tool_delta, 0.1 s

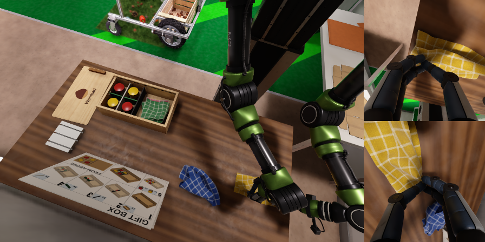R 352 739 10, -8 97 -22, -37 -23 -90, 0, tips 0 -4 145, 12 3 147, -12 3 146. L 517 741 -17, 7 98 19, -100 6 7, 0, tips 0 2 145, 12 -7 146, -12 -3 146. Base. Camera 813, 6 91 41, 100 -7 0

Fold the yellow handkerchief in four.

R499492486495500505500t500519489i500484492m500485492 L491496489496505494500t500483491i500514494m500513494 B500500500
